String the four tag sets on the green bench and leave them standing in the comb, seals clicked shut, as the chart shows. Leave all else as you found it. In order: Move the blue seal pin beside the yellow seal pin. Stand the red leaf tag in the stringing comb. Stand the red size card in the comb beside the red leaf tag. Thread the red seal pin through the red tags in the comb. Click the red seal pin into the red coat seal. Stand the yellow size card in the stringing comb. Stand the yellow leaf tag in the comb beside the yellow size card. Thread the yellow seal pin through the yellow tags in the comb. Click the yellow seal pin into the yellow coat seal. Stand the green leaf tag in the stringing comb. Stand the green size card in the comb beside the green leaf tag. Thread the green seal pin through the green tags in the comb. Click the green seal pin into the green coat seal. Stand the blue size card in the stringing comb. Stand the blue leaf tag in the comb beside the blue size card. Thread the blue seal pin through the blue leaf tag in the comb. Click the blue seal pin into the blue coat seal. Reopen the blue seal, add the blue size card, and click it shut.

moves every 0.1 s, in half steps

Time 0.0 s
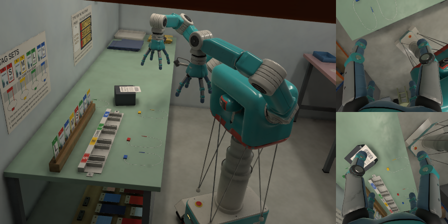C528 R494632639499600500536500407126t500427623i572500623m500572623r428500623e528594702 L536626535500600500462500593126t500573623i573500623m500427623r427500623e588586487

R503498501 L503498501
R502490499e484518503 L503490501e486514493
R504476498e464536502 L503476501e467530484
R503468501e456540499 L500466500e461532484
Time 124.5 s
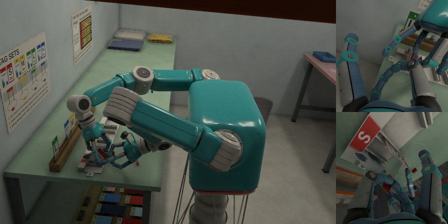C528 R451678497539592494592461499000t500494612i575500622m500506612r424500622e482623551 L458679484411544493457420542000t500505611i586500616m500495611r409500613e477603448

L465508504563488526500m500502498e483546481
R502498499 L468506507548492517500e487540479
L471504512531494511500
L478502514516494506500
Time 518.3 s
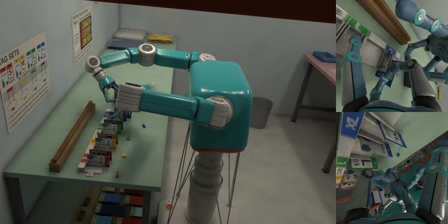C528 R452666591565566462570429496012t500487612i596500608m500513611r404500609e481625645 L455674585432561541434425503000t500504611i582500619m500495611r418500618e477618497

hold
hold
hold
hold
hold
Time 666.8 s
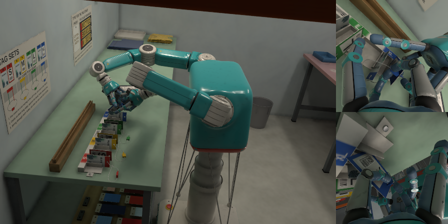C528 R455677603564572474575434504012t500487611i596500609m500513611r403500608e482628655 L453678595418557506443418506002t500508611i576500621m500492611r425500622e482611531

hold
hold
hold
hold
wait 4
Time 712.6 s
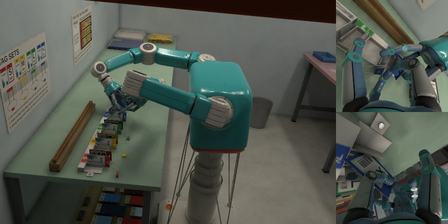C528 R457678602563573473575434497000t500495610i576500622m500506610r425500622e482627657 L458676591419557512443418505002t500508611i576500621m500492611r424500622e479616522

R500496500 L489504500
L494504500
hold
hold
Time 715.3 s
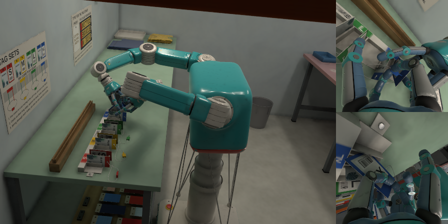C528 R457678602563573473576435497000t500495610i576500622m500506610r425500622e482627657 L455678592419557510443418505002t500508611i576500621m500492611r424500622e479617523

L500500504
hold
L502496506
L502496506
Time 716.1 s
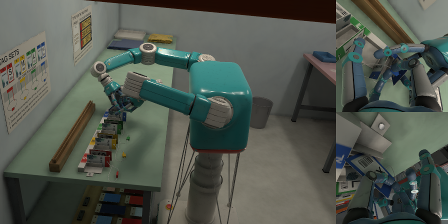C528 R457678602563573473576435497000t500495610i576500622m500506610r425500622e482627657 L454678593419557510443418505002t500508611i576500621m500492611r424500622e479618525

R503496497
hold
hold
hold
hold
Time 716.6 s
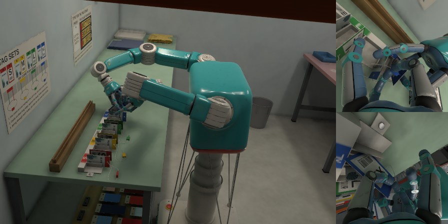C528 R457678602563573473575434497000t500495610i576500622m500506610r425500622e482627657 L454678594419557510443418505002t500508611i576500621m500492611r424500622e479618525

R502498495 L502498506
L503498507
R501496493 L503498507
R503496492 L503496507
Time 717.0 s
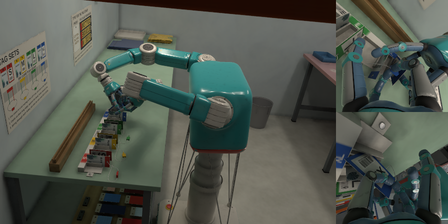C528 R457678601563573473575434497000t500495610i576500622m500506610r425500622e482627656 L454678594419557510443418505002t500508611i576500621m500492611r424500622e479618526

R502496490 L504496509
R502496490 L505496511
R503496488 L505498511
R503496486 L503496512
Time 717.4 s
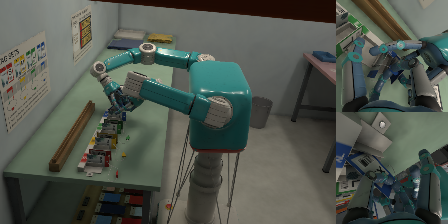C528 R457678601562573473575434496000t500495610i576500622m500506610r425500622e482627656 L454678595419557510443418505002t500508611i576500621m500492611r424500622e479619526

hold
hold
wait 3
R503496492 L503498503
R504496494
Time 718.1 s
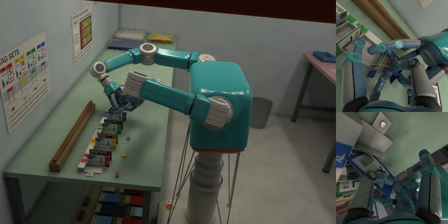C528 R457678601562573473575434496000t500495610i576500622m500506610r425500622e482627656 L454678596419557510443418505002t500508611i576500621m500492611r424500622e479619527

R503496497 L503498501
R504496498
R503496501 L502498499
R503496503
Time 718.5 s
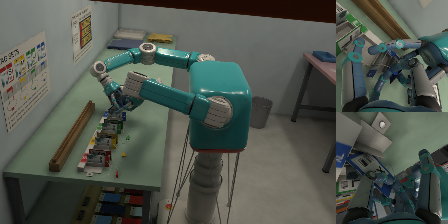C528 R457678601562573473576435497000t500495610i576500622m500506610r425500622e482627656 L454678596419557510443418505002t500508611i576500621m500492611r424500622e479619527

hold
L501498497
hold
hold
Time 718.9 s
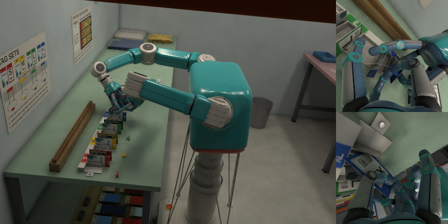C528 R457678601563573473576435497000t500495610i576500622m500506610r425500622e482627657 L455678596419557511443418505002t500508611i576500621m500492611r424500622e479619527

hold
hold
hold
hold
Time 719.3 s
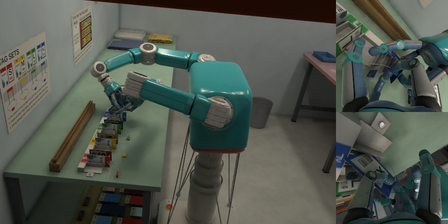C528 R457678601563573473576435497000t500495610i576500622m500506610r425500622e482627657 L454678595419557510443418505002t500508611i576500621m500492611r424500622e479619526

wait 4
Rm500484487
Rt500507494i504500498m500488491r495500498
R502498499t500500498i512500493m500498497r488500494
Rt500494501i515500491m500506501r485500491
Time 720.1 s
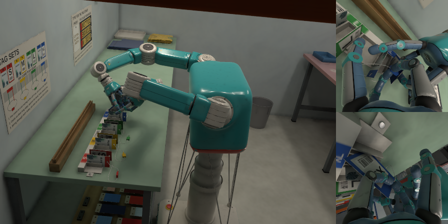C528 R457678601563573473575434497000t500494610i579500620m500506610r421500620e482627656 L454678595419557510443418505002t500508611i576500621m500492611r424500622e479619526

Rt500493501i514500491m500507501
Rt500493501i511500492m500508502r489500492
Ri507500494m500504501
Rt500497500r494500495
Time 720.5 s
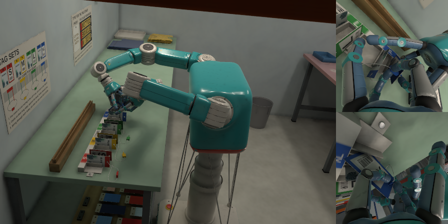C528 R457678601563573473576435497013t500486611i595500610m500513611r406500611e482627657 L454678595419557510443418505002t500508611i576500621m500492611r424500622e479619526

hold
Rm500499500
Ri502500498
R499494503t500500501i502500498
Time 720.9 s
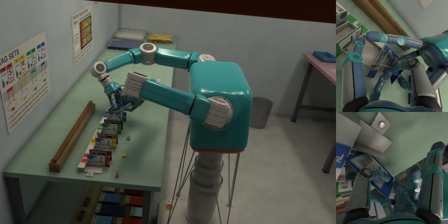C528 R457678601562573473576435497014t500485611i593500611m500513611r404500608e482627657 L454678595419557510443418505002t500508611i576500621m500492611r424500622e479619526

R495490504t500501501
R492486506i502500498
R491482508t500502500i502500498
R486476513t500501499
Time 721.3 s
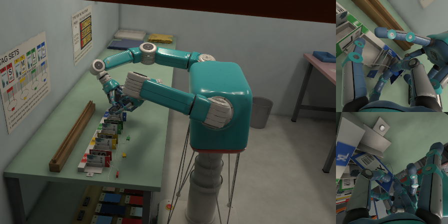C528 R454675603562573473576435497012t500487612i592500612m500512611r404500608e482627656 L454678595419557510443418505002t500508611i576500621m500492611r424500622e479619526

R480472515i504500496
R480470519500498504500
R480470524504498509500
R486476530508498518500
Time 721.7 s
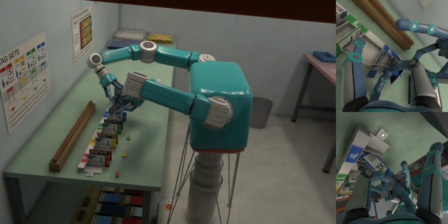C528 R450669608559577475579439497012t500487611i592500612m500512611r404500608e482624654 L454678595419557510443418505002t500508611i576500621m500492611r424500622e479619526

R496484532509498527500
R501488534511496532500
R501490532514496533500e522454547
R502492530513496531500e524454542 L502496499
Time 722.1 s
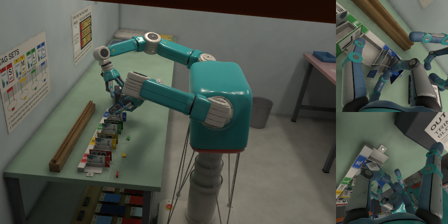C528 R449668615539591484591460494012t500487611i592500612m500512611r404500608e486615664 L454678595419557510443418505002t500508611i576500621m500492611r424500622e479619526

R502492532511496532500
R502492532511496532500
R504492531511496532500
R504494529511496532500
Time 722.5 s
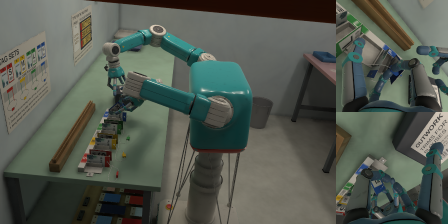C528 R449667622516598493599484495012t500487611i592500612m500512611r404500608e492606674 L454678595419557510443418505002t500508611i576500621m500492611r424500622e479619527

R502494532513496531500
R502502532510498524500
R504508529506498515500
R502506521
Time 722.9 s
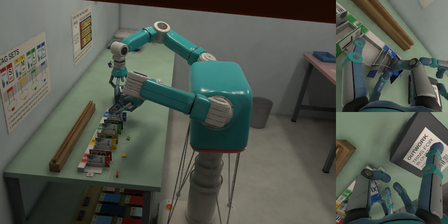C528 R448668629500600500600500496012t500487611i592500612m500512611r404500608e497603680 L454678595419557510443418505002t500508611i576500621m500492611r424500622e479619527

R501500508501500502500
hold
hold
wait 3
L506500500
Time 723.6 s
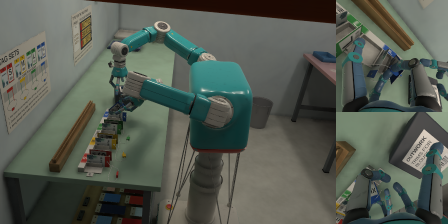C528 R448668629500600500600500496012t500487611i592500612m500512611r404500608e497603681 L454678595419557510443418505002t500508611i576500621m500492611r424500622e479618526

L513502499501500497500
L517504499
L519506499501500497500
L520508500501500497500
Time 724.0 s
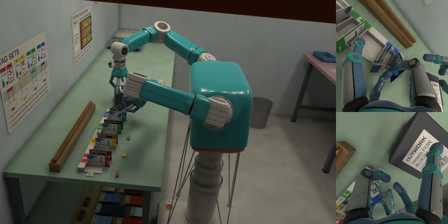C528 R448668629500600500600500496012t500487611i592500612m500512611r404500608e497603681 L458680595420559511441419504002t500508611i576500621m500492611r424500622e479620527

L518510501501500497500
L518512501500500496500
L515514500
L513514501501500497500
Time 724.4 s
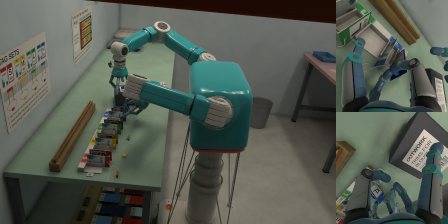C528 R448668629500600500600500496012t500487611i592500612m500512611r404500608e497603681 L461683595421561511439421504002t500508611i576500621m500492611r424500622e479622528

L513516499501500497500
L511516500500500496500
L509516501
L507518501501500497500
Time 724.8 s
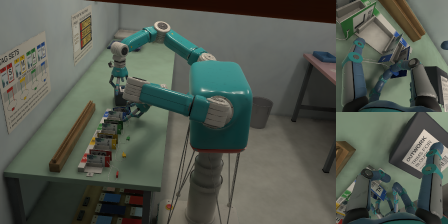C528 R448668629500600500600500496012t500487611i592500612m500512611r404500608e497603681 L463687595423563511437422504002t500508611i576500621m500492611r424500622e479625528

L505518502501500497500
L504512500501500497500
L504508500
hold
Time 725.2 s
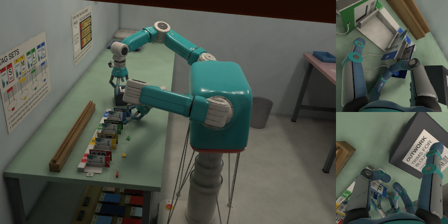C528 R448668629500600500600500496012t500487611i592500612m500512611r404500608e497603681 L464691596424564512436423503002t500508611i576500621m500492611r424500622e479627529

hold
hold
hold
hold
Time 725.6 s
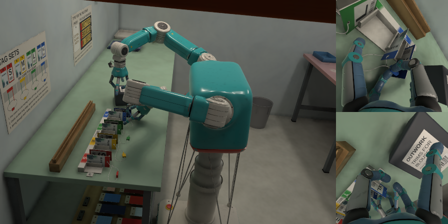C528 R448668629500600500600500496012t500487611i592500612m500512611r404500608e497603681 L464691596424564512436423503002t500508611i576500621m500492611r424500622e479627529

hold
hold
hold
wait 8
L501498497
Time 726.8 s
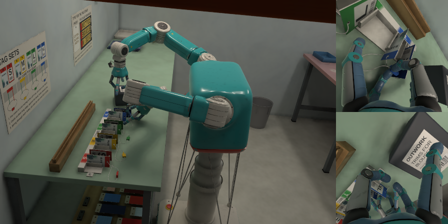C528 R448668629500600500600500496012t500487611i592500612m500512611r404500608e497603681 L464691596424564512436423503002t500508611i576500621m500492611r424500622e479627529

L500498496
L501498493
L501498491
L501498491
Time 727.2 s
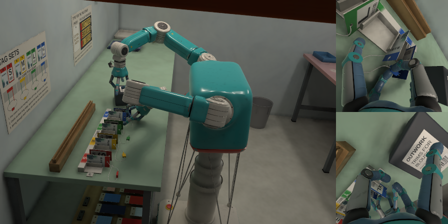C528 R448668629500600500600500496012t500487611i592500612m500512611r404500608e497603681 L464691594424564512436423503002t500508611i576500621m500492611r424500622e479627528

L503498492
L503498492
L501498493
L501496493
